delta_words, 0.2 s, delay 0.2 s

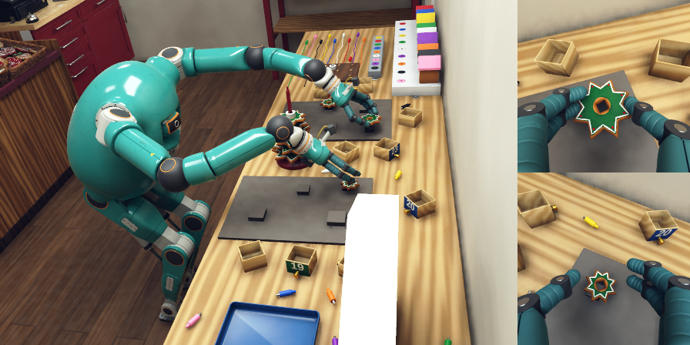R 138 792 1135, 73 68 3, 19 -16 -97, 55, tips 0 -37 145, 12 36 146, -12 36 147. L 249 808 1445, 68 68 -28, -48 12 -87, 47, tips 0 33 146, 12 -28 146, -12 -36 147. Base. Camera 866, -8 56 83, 99 14 0

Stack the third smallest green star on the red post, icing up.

R tipaway 0 open 1t500500500i500500500m500500500 L up 5 close 13t500498500i500497500m500505499 B500500500
